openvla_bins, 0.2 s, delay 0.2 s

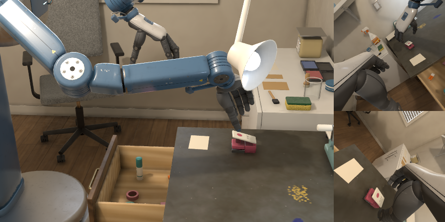R 245 26 1639, 37 85 38, 12 -45 88, 87, tips 21 12 177, 30 121 178, 6 121 178, -18 122 173, -39 125 155. L -54 -183 1819, 2 90 45, -100 -3 9, 136, tips 21 16 175, 30 -149 177, 6 -149 178, -18 -150 173, -40 -147 146. Camera 1637, -2 -90 -44

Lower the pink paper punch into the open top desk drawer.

129 128 128 128 128 128 163 128 128 128 128 128 128 128 128 128 128 128 128 128 128 128 128 128 128 128 128 128 255 128 128 128 128 128 128 128 128 128 128 128 128 128 128 128
